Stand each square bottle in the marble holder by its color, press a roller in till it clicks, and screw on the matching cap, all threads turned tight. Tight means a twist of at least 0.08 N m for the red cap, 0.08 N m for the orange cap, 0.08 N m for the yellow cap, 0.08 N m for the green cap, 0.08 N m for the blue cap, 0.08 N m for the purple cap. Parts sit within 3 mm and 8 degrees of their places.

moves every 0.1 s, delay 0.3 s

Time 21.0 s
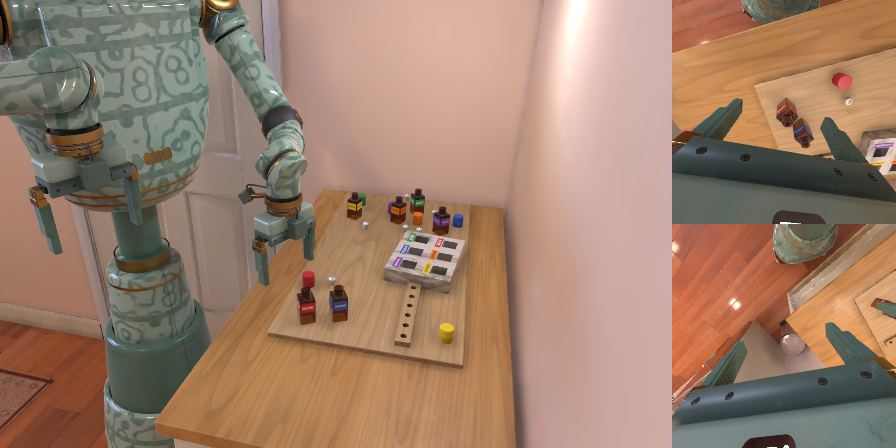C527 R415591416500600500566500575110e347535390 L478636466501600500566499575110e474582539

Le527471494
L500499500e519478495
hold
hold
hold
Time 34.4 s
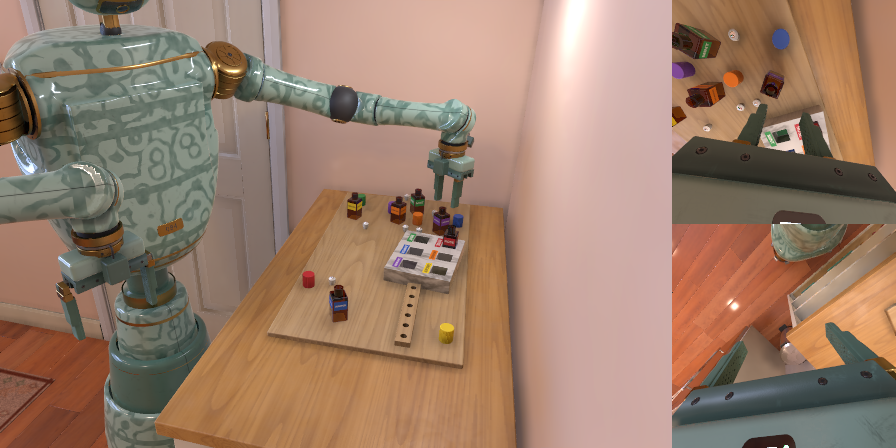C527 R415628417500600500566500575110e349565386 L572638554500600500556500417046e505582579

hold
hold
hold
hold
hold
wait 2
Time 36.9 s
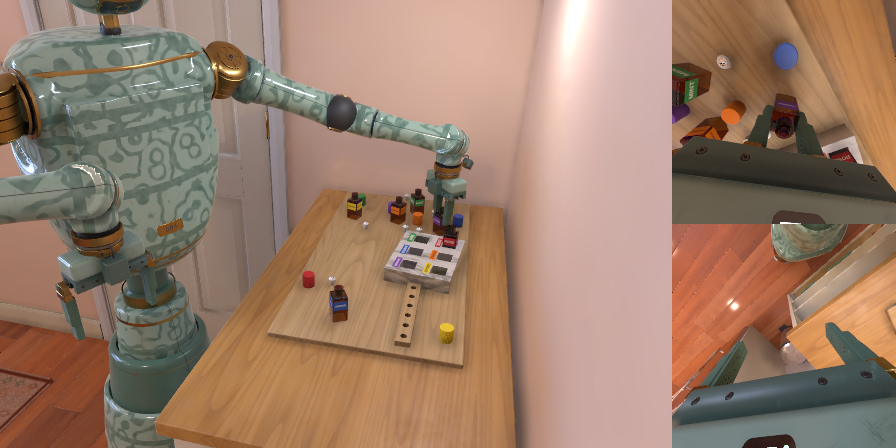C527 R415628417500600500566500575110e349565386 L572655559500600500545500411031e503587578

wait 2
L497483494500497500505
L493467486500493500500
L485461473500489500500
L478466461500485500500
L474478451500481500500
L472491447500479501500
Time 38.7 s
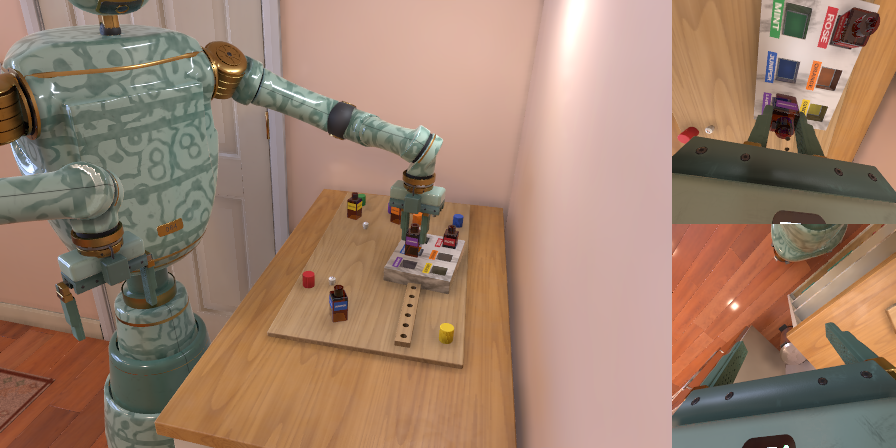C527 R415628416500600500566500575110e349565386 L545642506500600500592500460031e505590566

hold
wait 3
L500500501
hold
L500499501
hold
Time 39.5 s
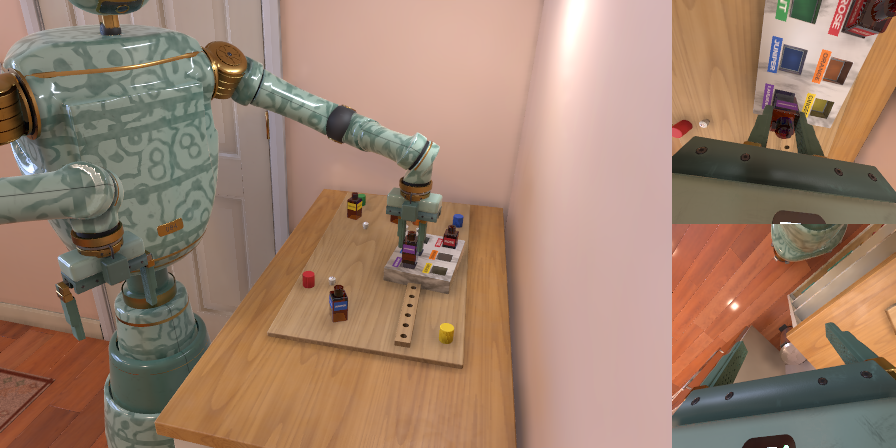C527 R415628417500600500566500575110e349565386 L544644504500600500593500462031e505591565

hold
L498503501
L497506501
L498510501
L499512500
L500513500
L500513500
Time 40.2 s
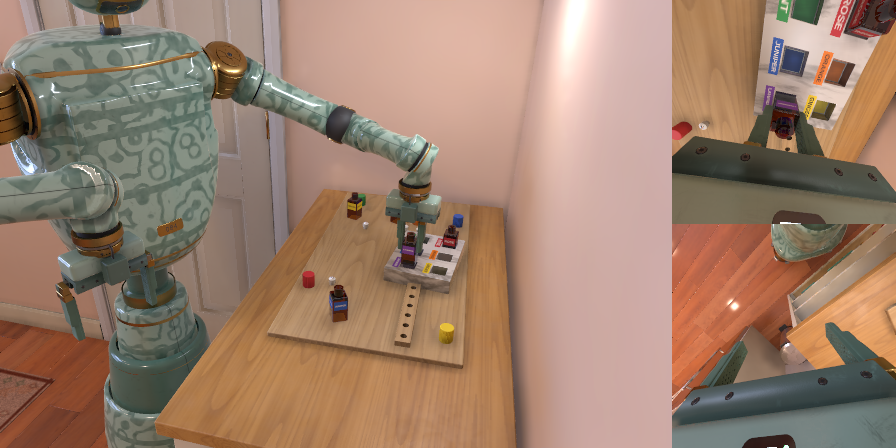C527 R415628416500600500566500575110e349565386 L543645504500600500593500462031e504591565

L499509500
L499504500
L500501500
hold
hold
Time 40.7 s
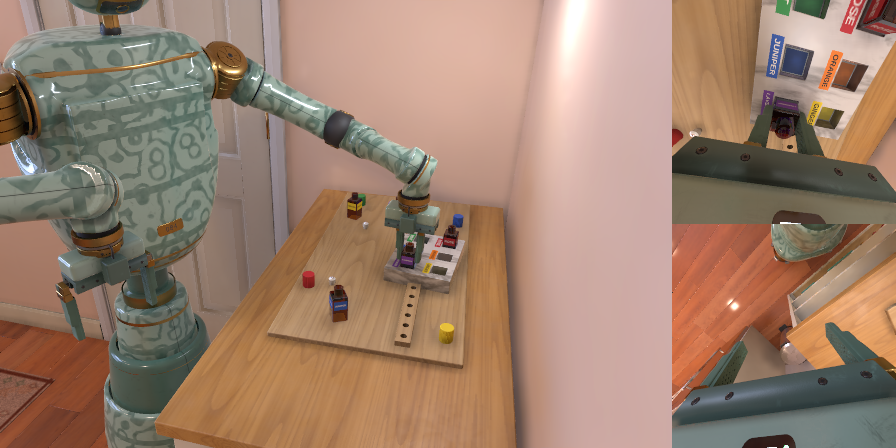C527 R415628417500600500566500575110e349565386 L543652504500600500593500462031e503594565

L500500500500500500511
hold
hold
hold
L499496501
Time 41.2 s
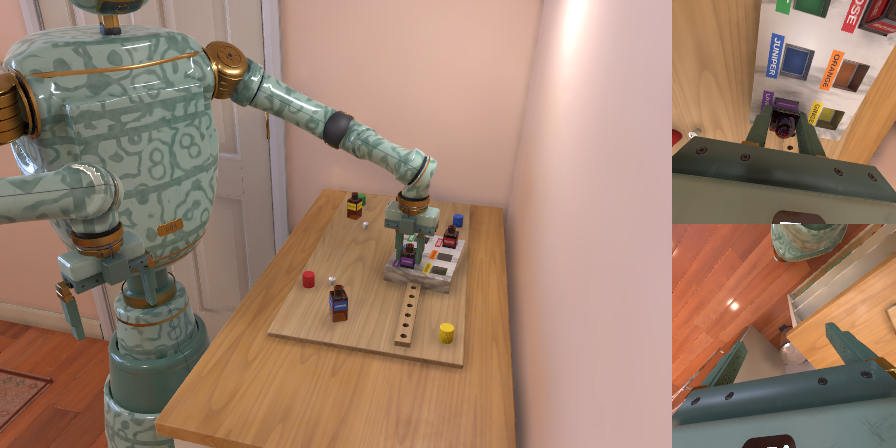C527 R415628417500600500566500575110e349565386 L543652504500600500593500462042e503594564

L500478501
L498460499500499500500
L490459490500496500500
L479471480500492500503
L467484468500486500500
L459493461500482500500
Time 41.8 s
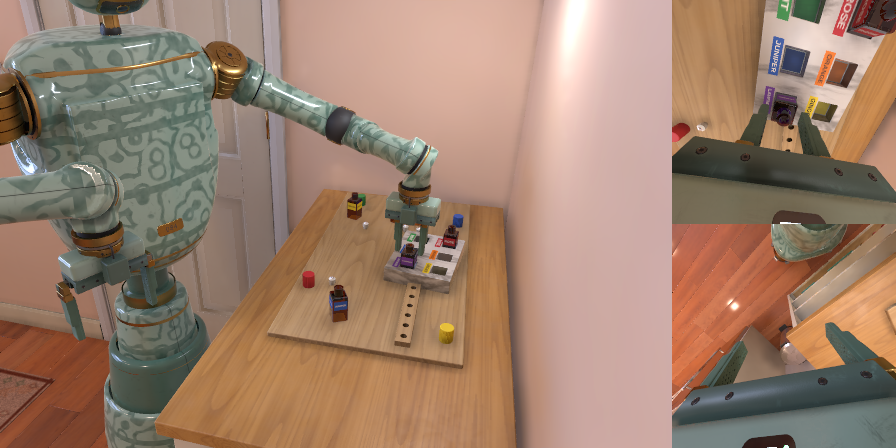C527 R415628417500600500566500575110e349565386 L543644504500600500593500463042e505591566

L455500458500479501500
L455504458500478501500
L455505458500478500500
L457505459500479500500e493507464
L461507464500483500500
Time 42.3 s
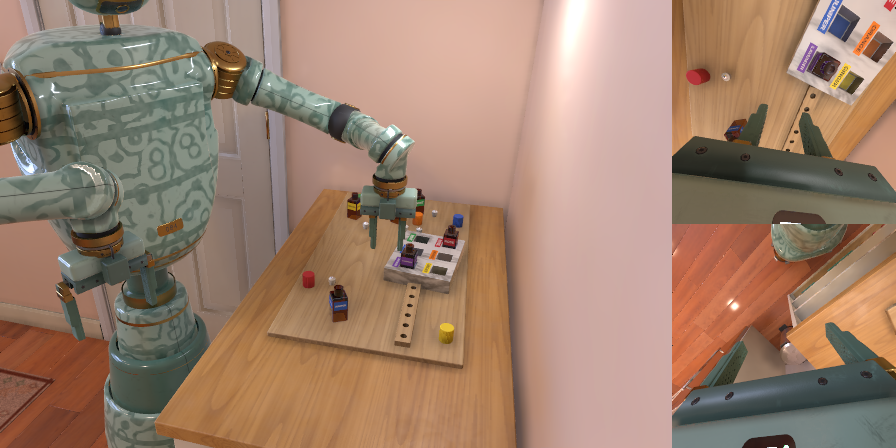C527 R415628416500600500566500575110e349565386 L526636487500600500599499488045e507589557

L468508471500488500500
L481507482499493500500
L492506493
L498504500
hold
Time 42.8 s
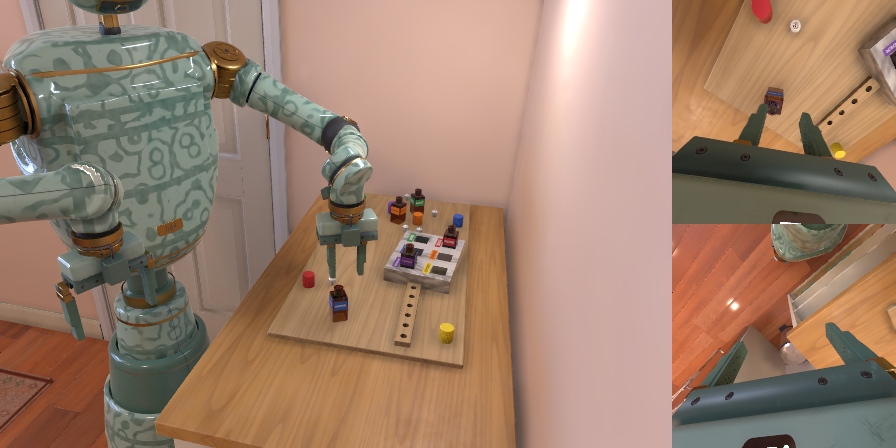C527 R415628416500600500566500575110e349565386 L504640466500600501597499522045e503592537

L500500500
hold
L500501500
L499508501500499500500
L499518501500498500500
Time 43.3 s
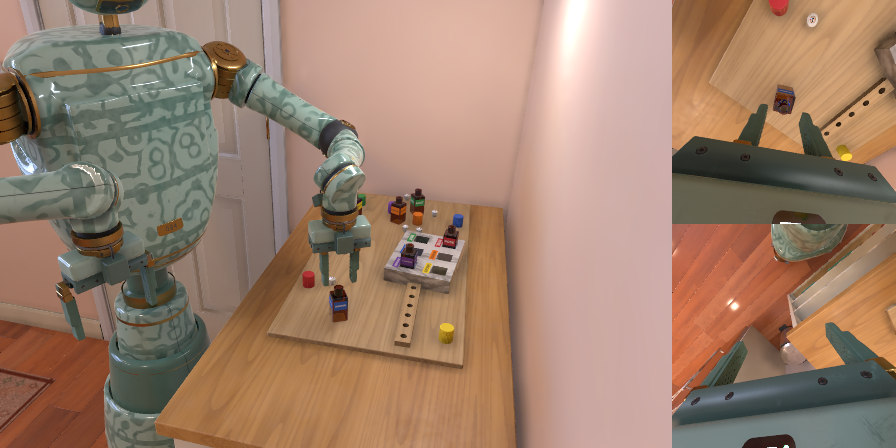C527 R415628416500600500566500575110e349565386 L503641465500600500597500523045e503593537

L499525501
L499526500
L500522501
L500515501
L500507501
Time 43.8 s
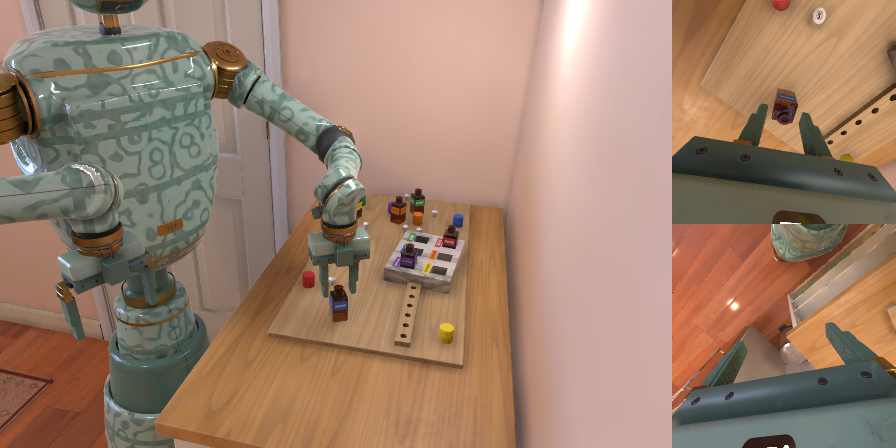C527 R415628416500600500566500575110e349565386 L503649465500600500597500525045e501596538

L500502500
hold
L499499500500500500482
hold
hold
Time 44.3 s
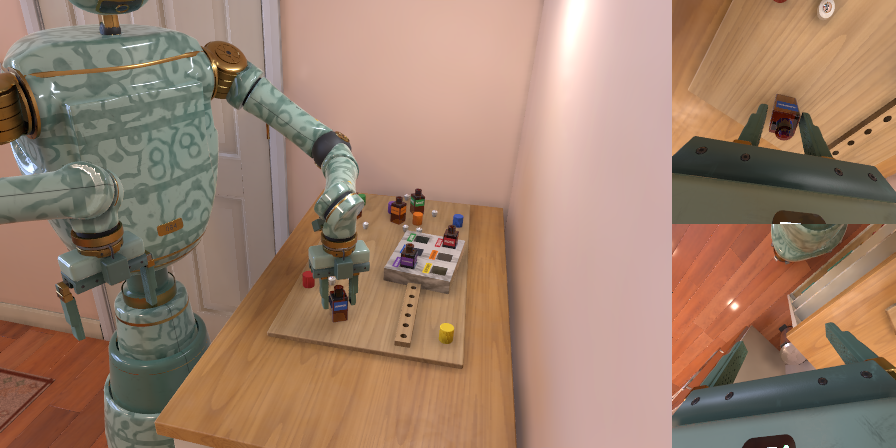C527 R415628416500600500566500575110e349565386 L503655465500600500597500525045e499599538

L500500500500500500494
hold
L500500500500500500494
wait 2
L507482508500502500505
L515466517500505500500
L526460529500508500500
L533465539500511500500e515482535
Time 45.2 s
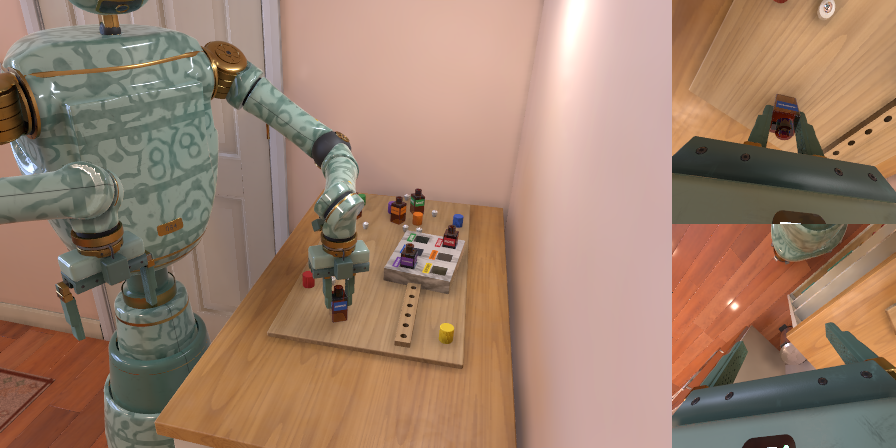C527 R415628417500600500566500575110e349565386 L503655465500600500597500525031e499599537

L538466544500513501500e512482539
L539468545501515501500
L540468546501516500500
L539472546500516500500
L541481548500516500500
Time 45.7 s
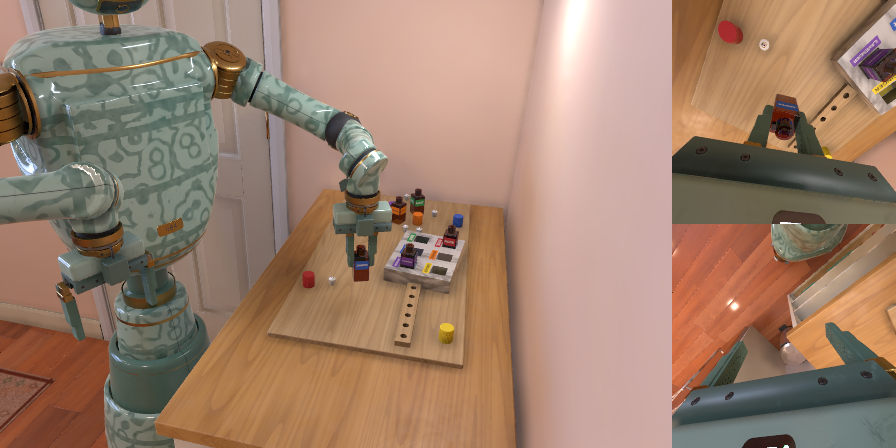C527 R415628417500600500566500575110e349565386 L516638481500600499600500509031e506590552

L542492549501515500500
L541506547501514500500
L536520542500513499500e492509519
L524534529500511499500
L513542516500509499500
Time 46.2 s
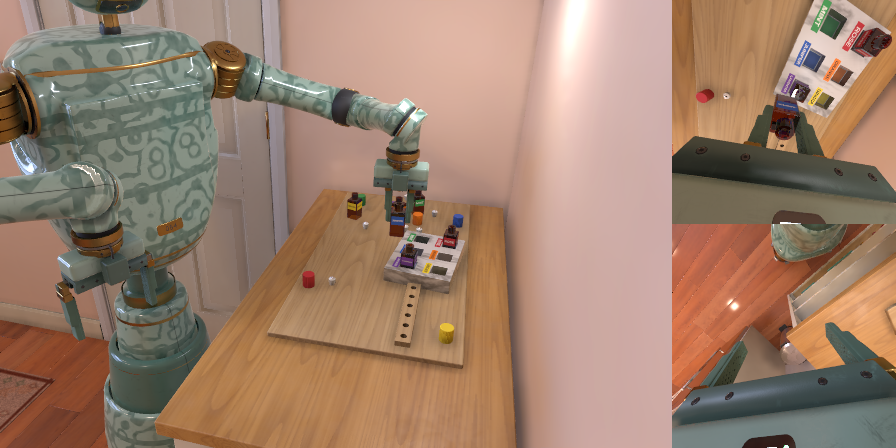C527 R415628417500600500566500575110e349565386 L537626506500600500598500480031e507581571

L505533506
L501519501500502499500
L499507500
hold
hold
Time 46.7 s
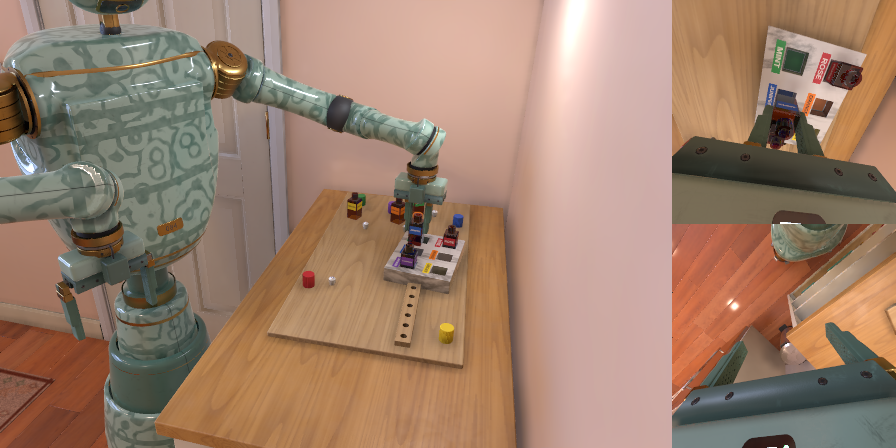C527 R415628417500600500566500575110e349565386 L549642519500600500593500464031e504588576

hold
hold
hold
L499500499
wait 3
L500502500
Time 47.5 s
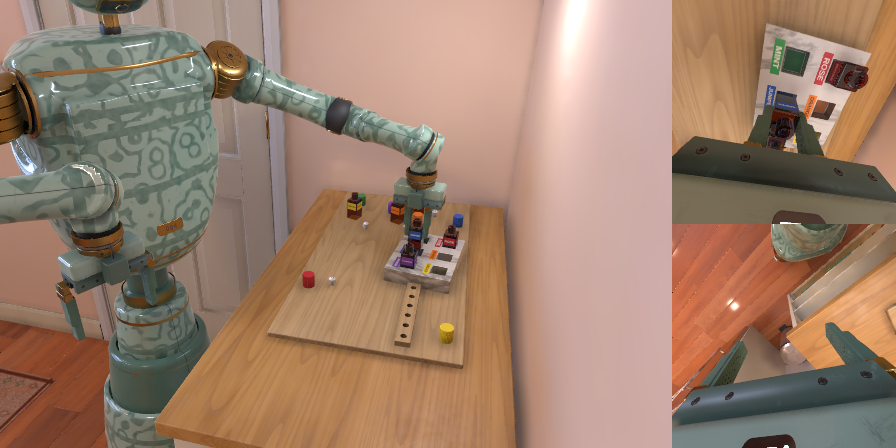C527 R415628417500600500566500575110e349565386 L549644519500600500593500463031e503589575

L500506500500501500500
L500510500
L500513501
L500514501
L500513500
L499509500
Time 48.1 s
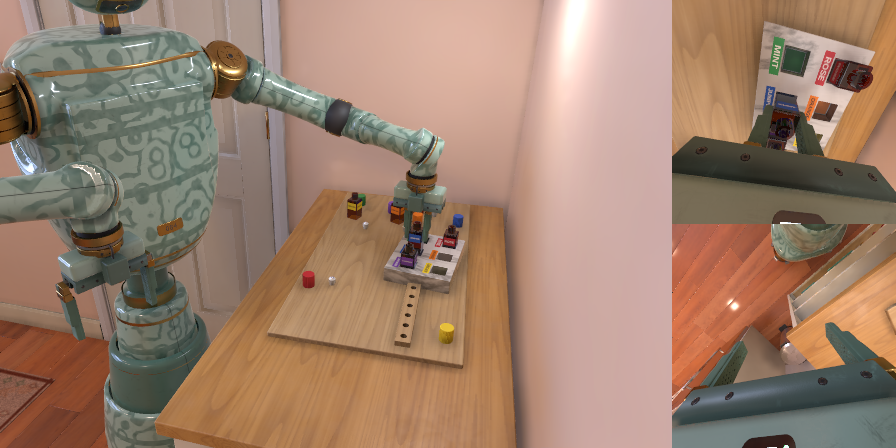C527 R415628417500600500566500575110e349565386 L549646519500600500593500462031e503590575

L499505500
L500501500
hold
hold
hold
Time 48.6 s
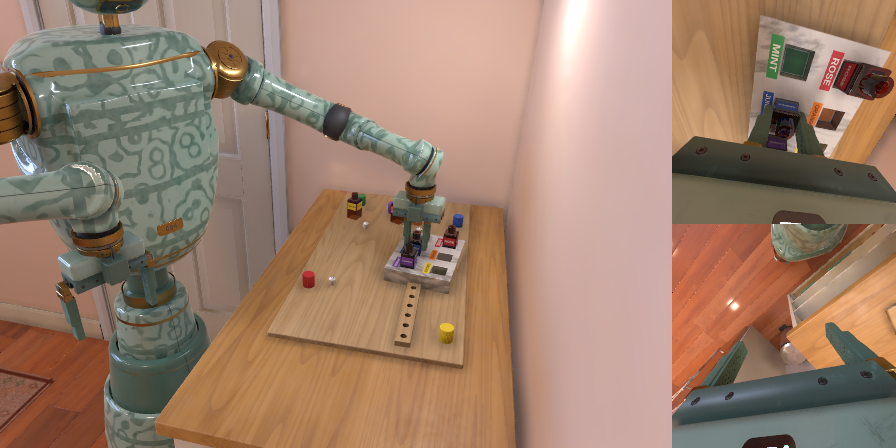C527 R415628416500600500566500575110e349565386 L549652519500600500593500462031e502592574

L499500500500500500511
hold
hold
L500499500
L500488500
L500467500
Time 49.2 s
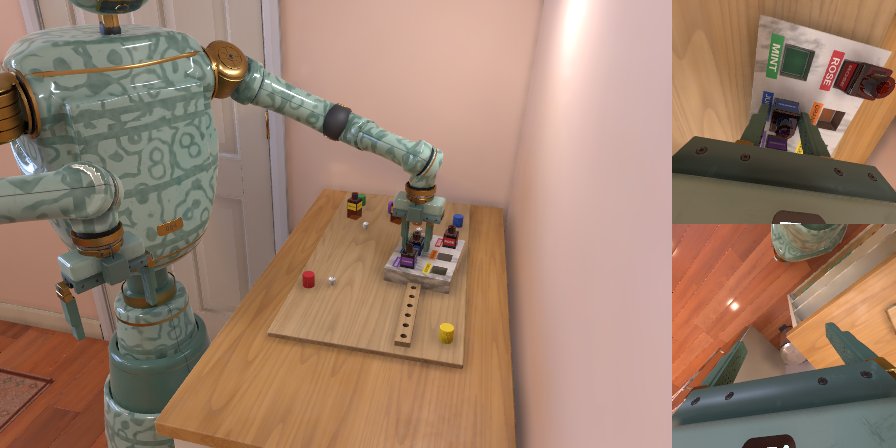C527 R415628417500600500566500575110e349565386 L549652519500600500593500462042e502592574

L500458508500494500500
L498463521500483500500
L497475537500473500503
L496487552500466501500
L496497561500463501500
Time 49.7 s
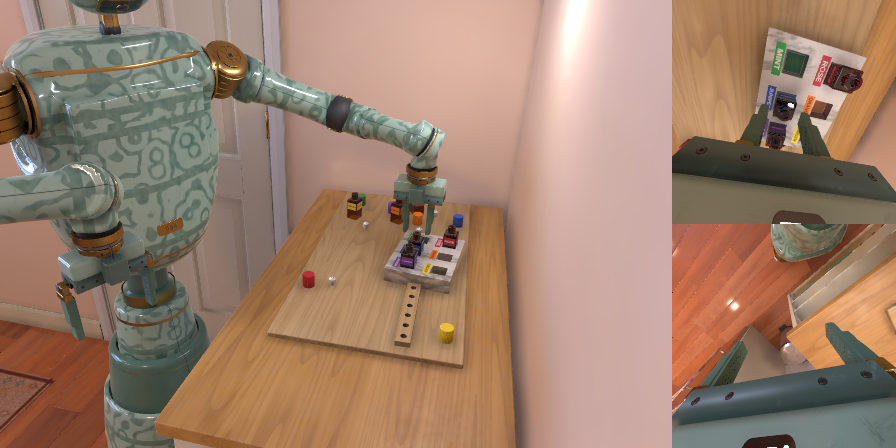C527 R415628416500600500566500575110e349565386 L549638522501600500596499472042e503585579

L496502564500462500500
L495504563500463500500
L495505563500464500500
L496505559500466500500
L496506552500469500500
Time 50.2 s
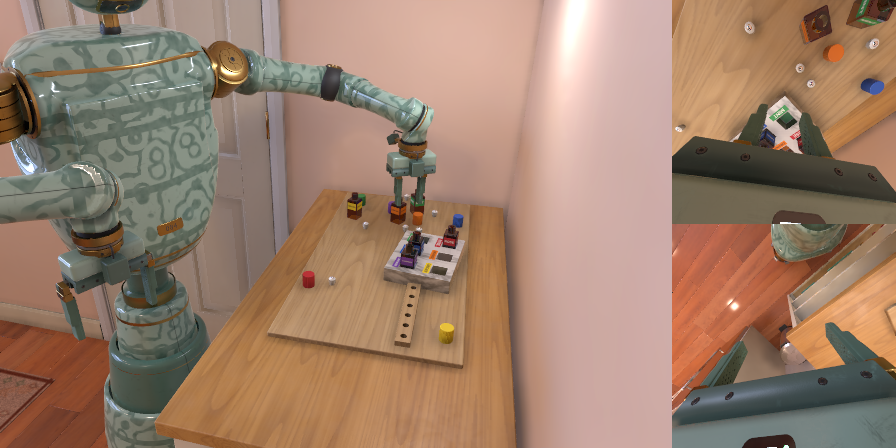C527 R415628417500600500566500575110e349565386 L547636549501600500595499530045e497572599

L497507537500477500500
L499507520500486500500
L499506507500494501500
hold
hold
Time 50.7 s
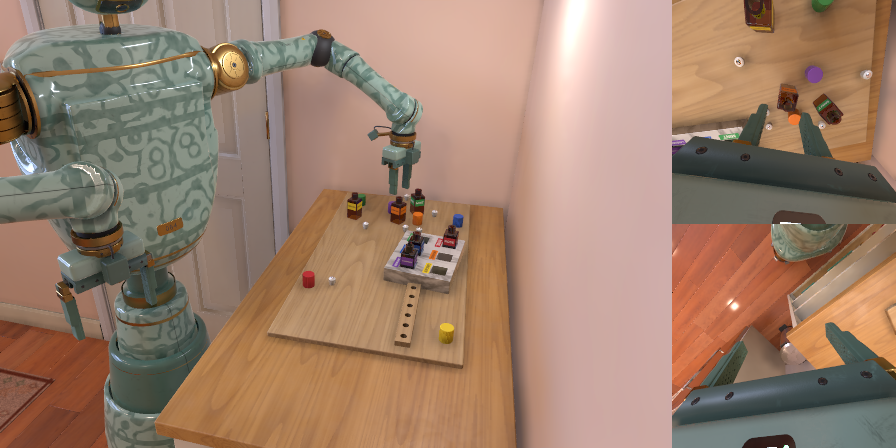C527 R415628417500600500566500575110e349565386 L545640575501600500567500575045e490552610

hold
L501509499
L502519498500501500500
L502527498
L501528500
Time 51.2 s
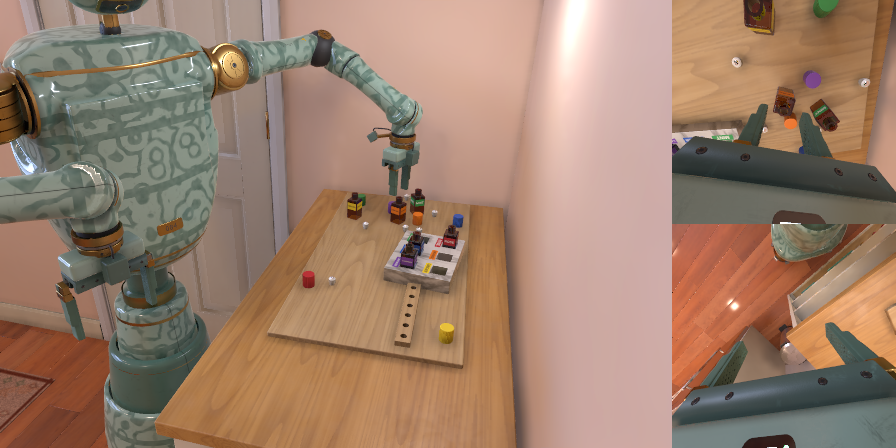C527 R415628417500600500566500575110e349565386 L545641576500600500564500577045e490552610

L499523500
L499515500
L500507500
hold
hold
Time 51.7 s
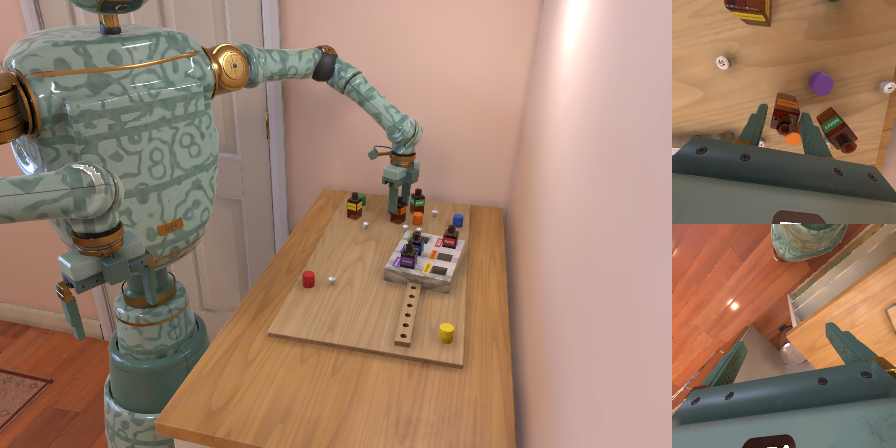C527 R415628417500600500566500575110e349565386 L545654575500600500565501576045e492562608

L500499501501500500482
hold
hold
L500500500500500499494
hold
